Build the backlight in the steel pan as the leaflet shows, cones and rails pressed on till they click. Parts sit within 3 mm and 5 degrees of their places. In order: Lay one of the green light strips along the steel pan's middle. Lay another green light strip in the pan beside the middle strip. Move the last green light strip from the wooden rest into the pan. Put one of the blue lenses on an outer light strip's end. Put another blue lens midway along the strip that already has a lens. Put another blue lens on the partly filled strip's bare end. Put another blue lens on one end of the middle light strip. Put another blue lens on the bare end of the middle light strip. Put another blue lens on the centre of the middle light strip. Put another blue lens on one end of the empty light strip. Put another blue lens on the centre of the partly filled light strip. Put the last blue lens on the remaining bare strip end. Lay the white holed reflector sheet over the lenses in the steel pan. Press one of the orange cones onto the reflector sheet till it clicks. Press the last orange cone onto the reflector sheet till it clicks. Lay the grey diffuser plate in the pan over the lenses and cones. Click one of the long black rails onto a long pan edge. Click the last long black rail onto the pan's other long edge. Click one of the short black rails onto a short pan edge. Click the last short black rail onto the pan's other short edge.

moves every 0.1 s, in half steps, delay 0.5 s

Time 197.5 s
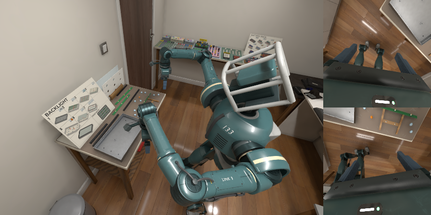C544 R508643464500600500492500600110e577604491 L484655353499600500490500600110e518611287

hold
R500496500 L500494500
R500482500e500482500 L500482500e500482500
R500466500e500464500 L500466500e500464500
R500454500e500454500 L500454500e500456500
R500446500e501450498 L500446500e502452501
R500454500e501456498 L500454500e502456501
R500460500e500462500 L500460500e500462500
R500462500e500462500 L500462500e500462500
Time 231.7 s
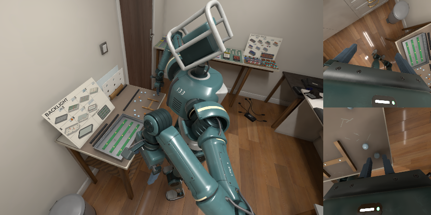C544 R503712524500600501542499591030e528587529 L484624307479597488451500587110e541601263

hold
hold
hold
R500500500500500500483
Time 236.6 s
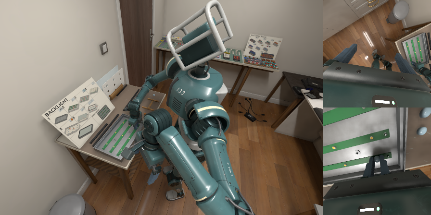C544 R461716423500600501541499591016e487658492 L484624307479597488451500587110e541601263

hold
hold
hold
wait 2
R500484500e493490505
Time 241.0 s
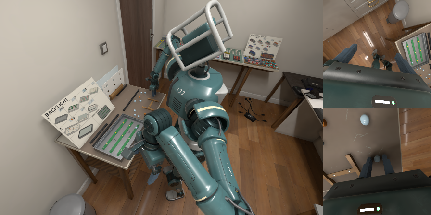C544 R492717523499600500542500591030e526596531 L484624307479597488451500587110e541601263

hold
hold
hold
hold
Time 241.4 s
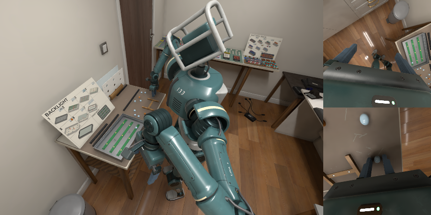C544 R492717523500600500542500591030e525596531 L484624307479597488451500587110e541601263

R500472500
R497442496
R492428473
R482432445
R473456415
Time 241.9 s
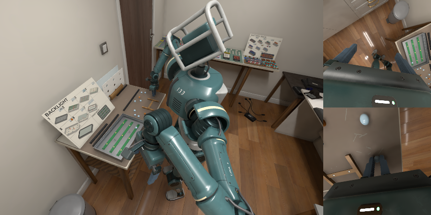C544 R492717523500600500542500591016e525596531 L484624307479597488451500587110e541601263

R466486394
R462500385
R462502380
R463500383
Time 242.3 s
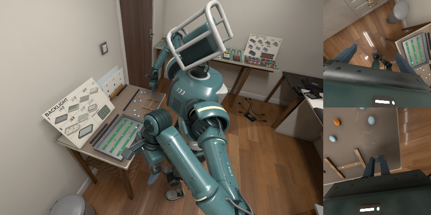C544 R489702514500600500542500591016e529586529 L484624307479597488451500587110e541601263

R463500383
R462500380
R462500380
R464500381e426618447
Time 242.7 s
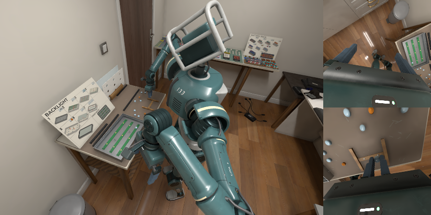C544 R481701489500600500542500591016e524599531 L484624307479597488451500587110e541601263

R464502381e421608431
R464502384e421594418
R465500382
R465500382
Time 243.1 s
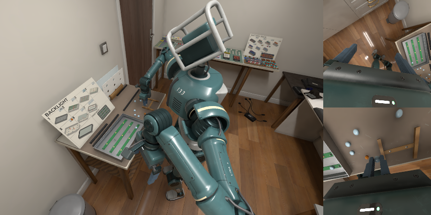C544 R473701467500600500542500591016e512625527 L484624307479597488451500587110e541601263

R465500382
R465500382
R465500382
R467500387
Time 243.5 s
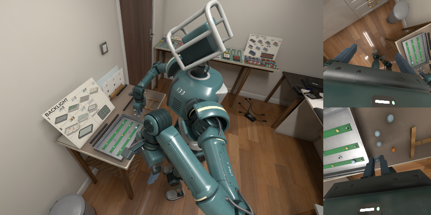C544 R463702438501600500542500591016e494646510 L484624307479597488451500587110e541601263

R470504398499498502500e461506402
R478518430
R489530465
R496528486
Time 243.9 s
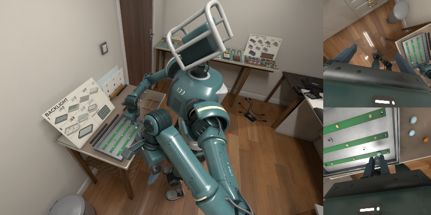C544 R455702413501600500542499591016e480656486 L484624307479597488451500587110e541601263

R499518497
hold
R502504501
hold
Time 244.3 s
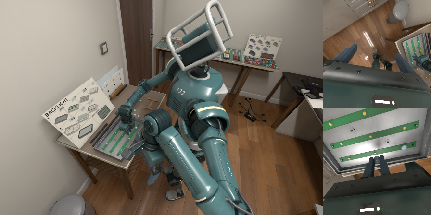C544 R451706400500600500541500591016e475658470 L484624307479597488451500587110e541601263

hold
hold
R500514500
R500528500
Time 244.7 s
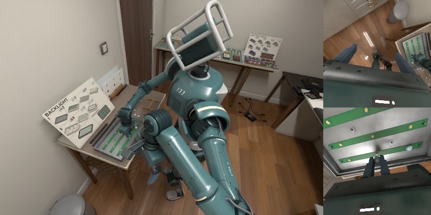C544 R451708400500600500541500591016e476659470 L484624307479597488451500587110e541601263

R500530500
R498528499500502500500
R501522498
R500514500
R500506500
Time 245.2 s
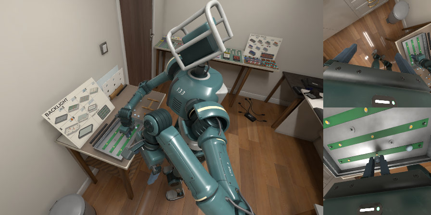C544 R451711400500600500541500591016e477659470 L484624307479597488451500587110e541601263

R500502500
hold
hold
R500502500500500500514
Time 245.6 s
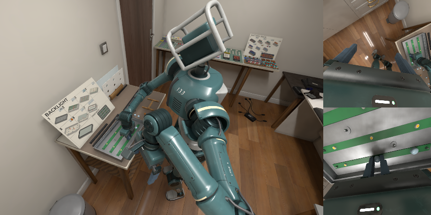C544 R451716400501600500542500591016e478661469 L484624307479597488451500587110e541601263

hold
hold
hold
R500482500
R499452502
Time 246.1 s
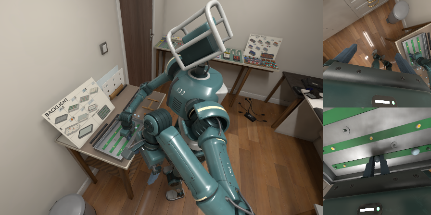C544 R451716400500600500542500591019e478661469 L484624307479597488451500587110e541601263

R503436524
R512438563e498476563
R518458598e516474594
R520480619e536474612
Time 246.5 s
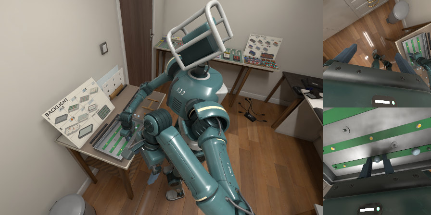C544 R451713400500600500542500591030e478661469 L484624307479597488451500587110e541601263

R524496630e552470620
R525502633501500498500e562458619
R524506626
R523512619
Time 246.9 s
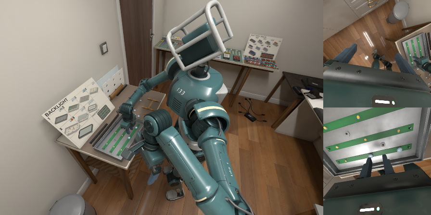C544 R453702412500600500542500591030e478656482 L484625307479597488451500587110e541601263

R518526593
R510540550
R503542520
R500528504
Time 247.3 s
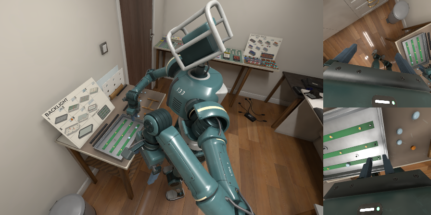C544 R459702440500600500542500591030e492647507 L484624307479597488451500587110e541601263

R500512500
R500506500
hold
hold
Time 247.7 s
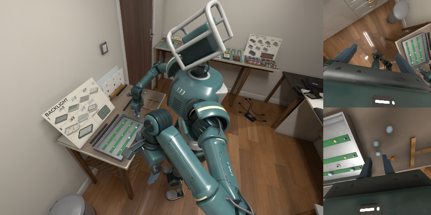C544 R462709453500600500542500591030e500642516 L484624307479597488451500587110e541601263

hold
hold
hold
R500510500
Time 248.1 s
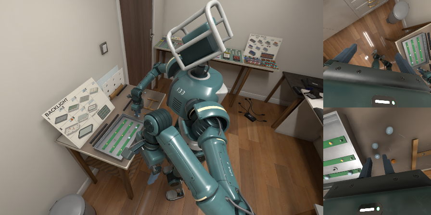C544 R462711453500600500542500591030e500643515 L484624307479597488451500587110e541601263

R502522501502498501500
R503526499
R500522500
R500516500
R502510501
R502506501
hold
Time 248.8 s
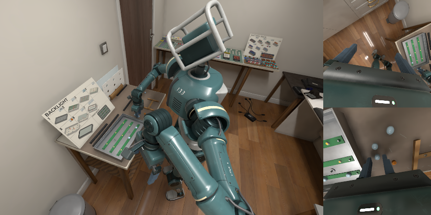C544 R462715453500600501541499591030e501645514 L484624307479597488451500587110e541601263

hold
hold
R500500500500500500483
hold
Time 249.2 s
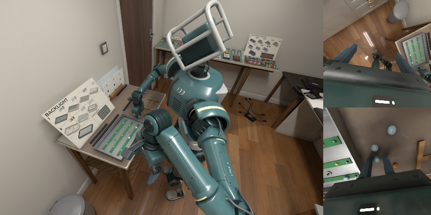C544 R462717453500600501541499591030e501645514 L484624307479597488451500587110e541601263

hold
hold
hold
hold
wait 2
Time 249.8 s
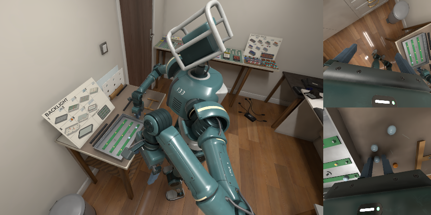C544 R462717453500600501541499591016e501645514 L484624307479597488451500587110e541601263

R500470500
R498438495
R491426470
R483432439
R475458405e435534431
R471486385500502500500
R466498376
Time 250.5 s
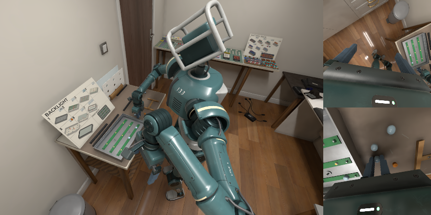C544 R462713453500600501541499591016e500643515 L484624307479597488451500587110e541601263

R468500377
R470500378
R469500375
R470500378e460502384
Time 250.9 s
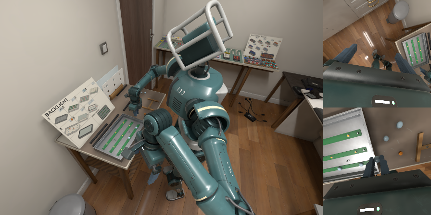C544 R458702438500600501541499591016e488650501 L484624307479597488451500587110e541601263

R470500378e467492383
R470502382e475486385
R473504393
R480518426
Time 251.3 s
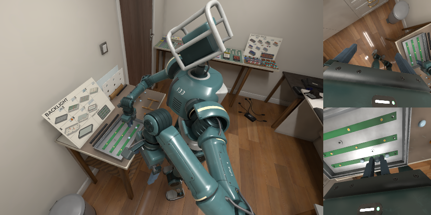C544 R450702411500600501542499591016e476656476 L484624307479597488451500587110e541601263

R489532460
R496530486
R499518497
R500508500
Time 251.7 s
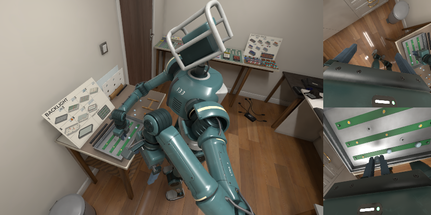C544 R442702382501600501542499591016e469653450 L484625307479597488451500587110e541601263

R500504500
hold
hold
hold
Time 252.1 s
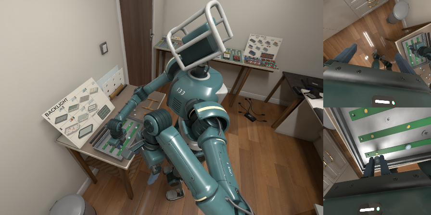C544 R441708377500600501542499591016e470654445 L484624307479597488451500587110e541601263

R498514499
R498530499
R499532502
R501528503
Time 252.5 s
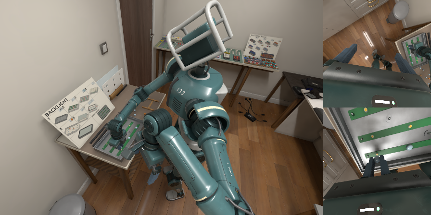C544 R441708377500600500542499591016e470654445 L484624307479597488451500587110e541601263

R502522501
R500514500
R498508499
hold
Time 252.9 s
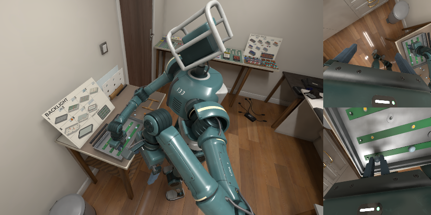C544 R440714377500600501542499591016e472656444 L484624307479597488451500587110e541601263

hold
hold
R500502500500500500514
hold
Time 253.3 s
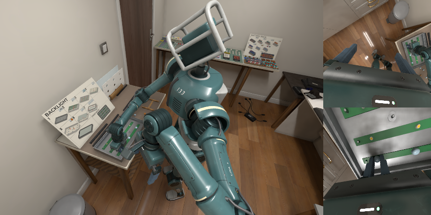C544 R440716377500600500542500591016e472656444 L484624307479597488451500587110e541601263

hold
hold
R499484502
R499454502
R502436522
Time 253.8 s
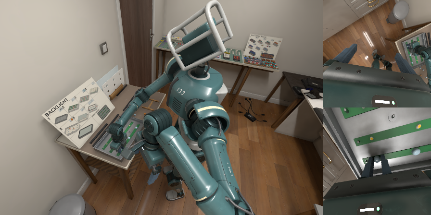C544 R440716377500600500542500591030e473657444 L484624307479597488451500587110e541601263

R509438559e484490564
R514456593e494496596
R516480615
R518496627501500498500
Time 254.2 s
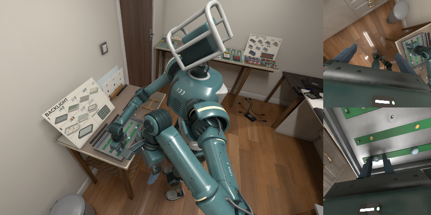C544 R440710378500600500542500591030e472656445 L484625307479597488451500587110e541601263

R520500633
R520502628
R520502628
R521502631e551466618
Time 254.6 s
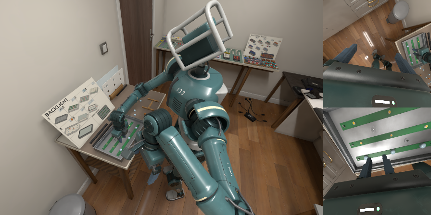C544 R443702395500600500542500591030e471655463 L484624307479597488451500587110e541601263

R519500630
R519504623
R518514616
R513526591
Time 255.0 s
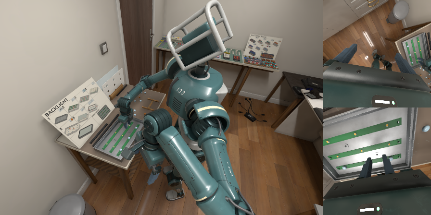C544 R448702423500600500541500591030e481654490 L484625307479597488451500587110e541601263

R509540552
R503540520
R500526504
R501514498
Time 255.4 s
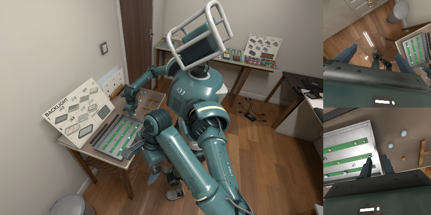C544 R454703453500600501541500591030e495643512 L484624307479597488451500587110e541601263

R501506498
hold
hold
hold
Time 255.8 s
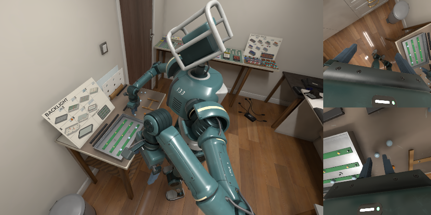C544 R454710457500600501541499591030e499642515 L484624307479597488451500587110e541601263

R500502500
hold
R500500500
hold
R500506500
R500516500
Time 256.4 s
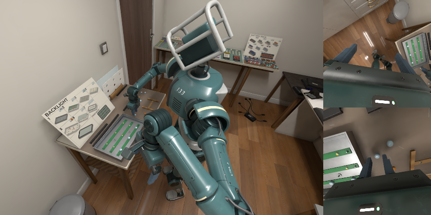C544 R454711457500600501542499591030e499643515 L484624307479597488451500587110e541601263

R502522501
R500522500498498499500
R500520500
R501514498
R501510498
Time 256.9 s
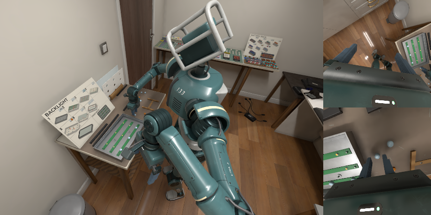C544 R455713457500600501542499591030e499643514 L484624307479597488451500587110e541601263

R500504500
hold
hold
R500500500500500500483
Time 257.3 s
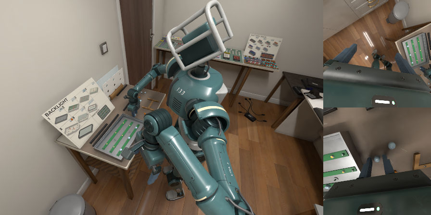C544 R455717457501600500541500591030e499645514 L484624307479597488451500587110e541601263

hold
hold
hold
hold
hold
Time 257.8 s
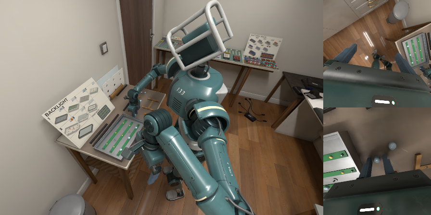C544 R455717457501600500541500591027e499645514 L484624307479597488451500587110e541601263

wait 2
R500474500
R499448497
R494430481
R491428461500502500500
R484452428e451516456
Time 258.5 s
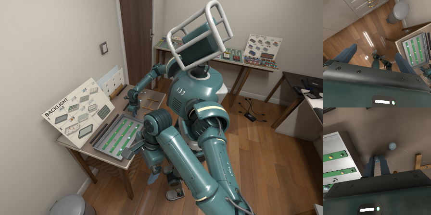C544 R455717457501600500541500591016e499645514 L484624307479597488451500587110e541601263

R479482403
R478500400
R482506411
R487518439
